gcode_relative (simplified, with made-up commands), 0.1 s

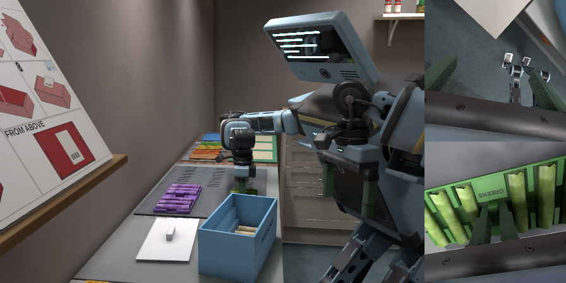R 354 -228 34, 0 0 -100, -49 -87 0, 14. L 401 358 230, 0 0 -100, 0 -100 0, 110. Base. Camera 940 996 519, -35 -91 -21, -93 36 0

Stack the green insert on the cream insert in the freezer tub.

T1 G91 G1 X-0.3 Y-0.2 Z8.0 A0.4 B-0.5 C0.0 S10.9
